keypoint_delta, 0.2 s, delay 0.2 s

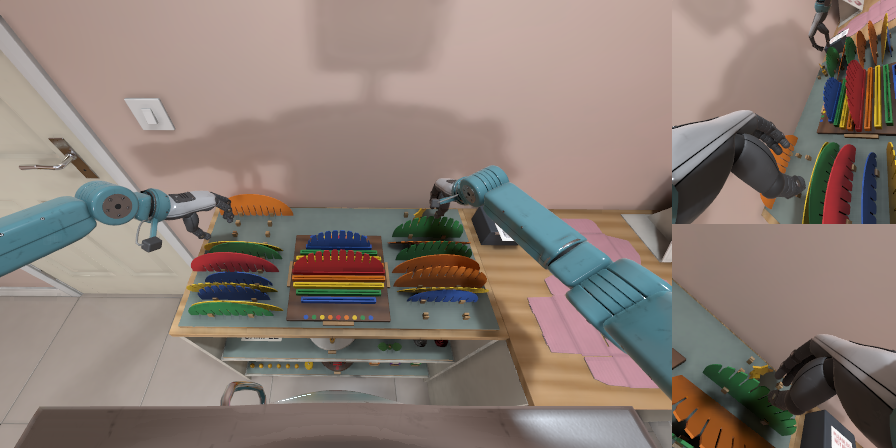R 284 579 503, 0 100 1, 1 -1 100, 18, tips 15 30 124, 21 63 125, 4 63 125. L -283 512 393, 9 99 10, -65 13 -75, 47, tips 15 -16 124, 21 -78 125, 4 -78 125. Base. Head 0 52. Camera 726, 0 79 61, 100 0 0

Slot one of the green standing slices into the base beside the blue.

R499521501503499507503500488t500505500i500495500m500495500 L500500500497500497503499503t500500500i500500500m500500500 E499500
